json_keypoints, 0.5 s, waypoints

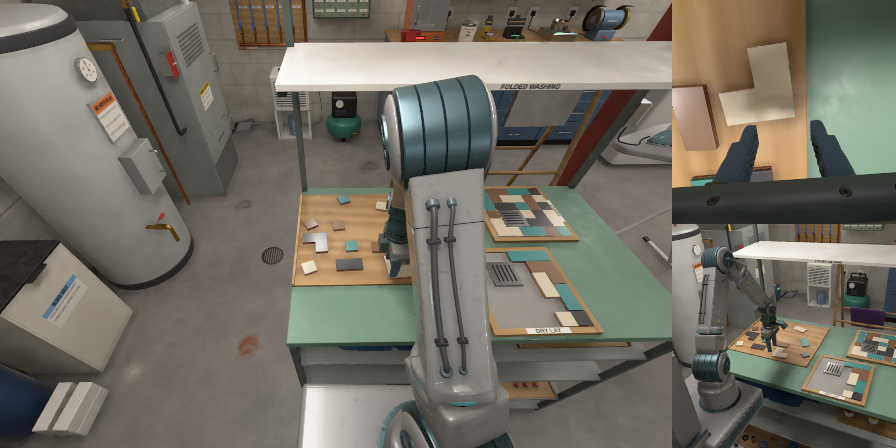R 476 5 66, 0 0 -100, -100 -7 0, 48. Base. Camera 4 151 717, 69 1 -72, 2 -100 0
{"arm": {"points": [476.4, 5.8, 185.6, 510.1, 7.6, 65.6, 442.5, 3.1, 65.7]}, "base": [0.0, 0.0, 0.000]}

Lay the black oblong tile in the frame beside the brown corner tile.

{"arm": {"points": [510.2, 119.7, 176.0, 543.9, 122.7, 56.0, 475.9, 117.0, 56.1]}, "base": [0.2, 0.0, 0.000]}
